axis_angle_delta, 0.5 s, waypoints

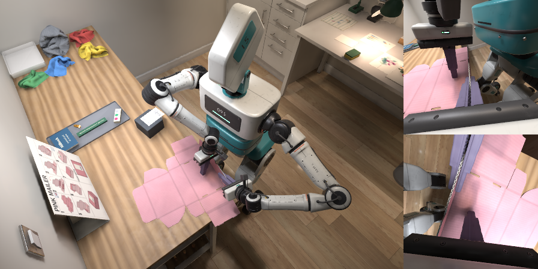R 291 19 16, 23 -2 -97, 97 -10 23, 0. L 251 105 40, -22 -83 -51, -95 30 -9, 3. Base. Camera 702 454 1157, -41 -43 -81, -70 72 -3

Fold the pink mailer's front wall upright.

right position: 3.3 -1.7 9.2; rotation: 1.00 0.02 -0.05 22.3; gripper: 5.0
left position: 0.2 0.1 0.5; rotation: -0.87 0.37 0.32 2.5; gripper: 0.0
base: 0.0 0.0 0.0
